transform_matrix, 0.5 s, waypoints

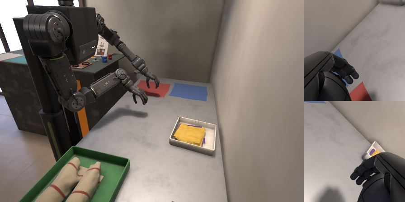R 362 86 884, 14 -1 -99, 99 -11 14, 43, tips 12 11 105, 17 67 105, 3 67 105, -10 67 102, -24 69 92. L 416 324 885, 14 -3 -99, -97 21 -14, 42, tips 13 -12 104, 18 -67 106, 4 -67 106, -11 -68 102, -23 -70 92. Base. Camera 502 -812 1383, -7 88 -48, 100 9 3
right matrix: 0.106 0.985 0.135 0.362 0.994 -0.105 -0.012 0.086 0.002 0.136 -0.991 0.884; gripper: 0.043; thumb: 0.012 0.011 0.105; index: 0.017 0.067 0.105; middle: 0.003 0.067 0.105; ring: -0.010 0.067 0.102; little: -0.024 0.069 0.092
left matrix: -0.213 -0.967 0.141 0.416 -0.977 0.211 -0.029 0.324 -0.001 -0.144 -0.990 0.885; gripper: 0.042; thumb: 0.013 -0.012 0.104; index: 0.018 -0.067 0.106; middle: 0.004 -0.067 0.106; ring: -0.011 -0.068 0.102; little: -0.023 -0.070 0.092
base: 0.000 0.000 0.000

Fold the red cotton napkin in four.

right matrix: 0.106 0.985 0.136 0.362 0.994 -0.105 -0.013 0.088 0.001 0.136 -0.991 0.884; gripper: 0.044; index: 0.017 0.068 0.105; little: -0.024 0.068 0.092
left matrix: -0.213 -0.967 0.141 0.416 -0.977 0.211 -0.031 0.325 0.000 -0.145 -0.989 0.884; thumb: 0.012 -0.012 0.104
base: 0.005 0.127 0.024
